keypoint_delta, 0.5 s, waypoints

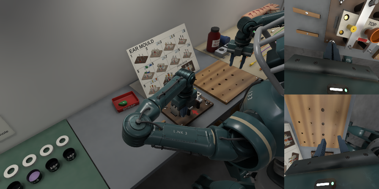R 421 615 842, 0 100 0, 82 0 -58, 38. L 119 687 602, 1 100 1, 80 -1 61, 3. Base. Camera 751, -7 67 73, 99 10 0

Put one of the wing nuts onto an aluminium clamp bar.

R500499500501501500500501500 L529452540499500496506500502 B500500500
